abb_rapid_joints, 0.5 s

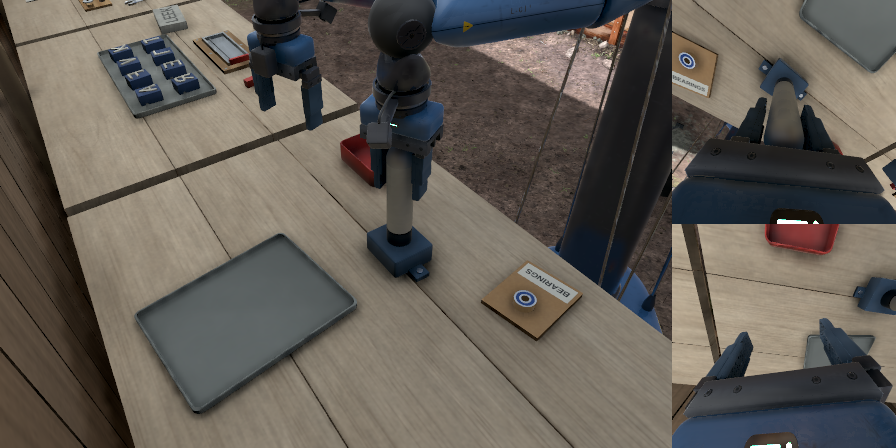R joints 23 21 90 0 -111 -23, 518 -398 169, 0 0 -100, 0 100 0, 94. L joints -40 45 43 0 -89 -132, 540 -166 142, -1 0 -100, 14 -99 0, 48. Torso joints 818. Base. Camera 1015 163 591, -53 -52 -67, -65 76 -7
T_ROB_R: MoveAbsJ [22.6,20.8,89.6,0.0,-110.5,-22.6], vmax, fine, tool0;
T_ROB_R: g_MoveTo 94.0;
T_ROB_L: MoveAbsJ [-39.6,45.0,43.3,0.4,-88.7,-132.1], vmax, fine, tool0;
T_ROB_L: g_MoveTo 47.6;
Set_torso [818.3];
Set_base [0.0,0.0,0.0];

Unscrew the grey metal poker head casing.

T_ROB_R: MoveAbsJ [22.6,20.8,89.7,0.0,-110.5,-22.6], vmax, fine, tool0;
T_ROB_L: MoveAbsJ [-39.5,44.7,44.1,0.4,-88.9,-145.9], vmax, fine, tool0;
T_ROB_L: g_MoveTo 7.6;
Set_base [-0.1,0.0,0.0];
